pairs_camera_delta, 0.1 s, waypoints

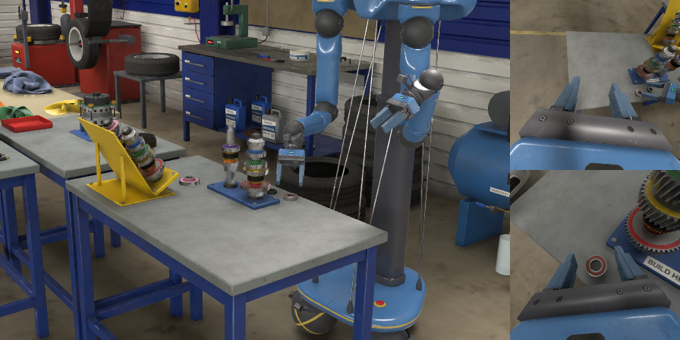R 124 40 2394, -10 86 -51, -99 -5 12, 70. L 395 -141 2096, -75 65 -12, -38 -28 88, 55. Base. Camera 815, 1 -95 -30

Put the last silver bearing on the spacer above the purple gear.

R: position x=+4 y=+9 z=+0 rotation rx=-0.2 ry=+1.5 rz=-0.5 | L: position x=+0 y=+0 z=+0 rotation rx=-0.1 ry=+0.5 rz=+0.0 | base forward=+0 left=+0 turn_left=+0.0
